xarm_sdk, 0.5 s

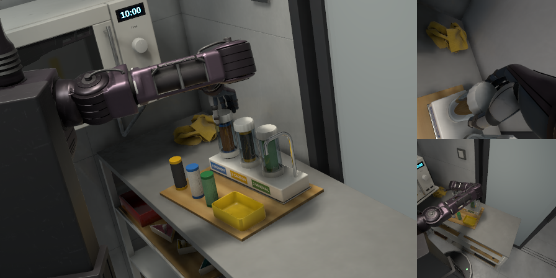R 464 -403 183, -1 0 -100, 94 -34 -1, 63, tips 13 1 105, 18 77 105, 3 77 105, -11 77 102, -22 76 91. Base. Camera -1150 -491 845, 91 8 -41, 0 -98 -18
arm.set_servo_cartesian([463.6, -402.9, 183.4, -179.3, 0.2, 69.8])
arm.set_gripper_position(666)
arm.move_thumb(12.9, 1.4, 104.7)
arm.move_index(18.0, 77.5, 105.4)
arm.move_middle(3.4, 77.0, 105.3)
arm.move_ring(-10.7, 77.3, 102.1)
arm.move_little(-22.2, 76.4, 91.1)
base.move(0.0, 0.0, 0.0)

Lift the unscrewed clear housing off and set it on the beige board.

arm.set_servo_cartesian([465.4, -403.7, 183.5, -180.1, 0.1, 30.2])
arm.set_gripper_position(668)
arm.move_thumb(13.7, 0.8, 104.6)
arm.move_index(17.3, 77.6, 105.3)
arm.move_middle(3.4, 76.8, 105.3)
arm.move_ring(-10.7, 77.5, 102.0)
arm.move_little(-22.8, 78.6, 90.3)
base.move(-0.1, 0.0, 0.0)
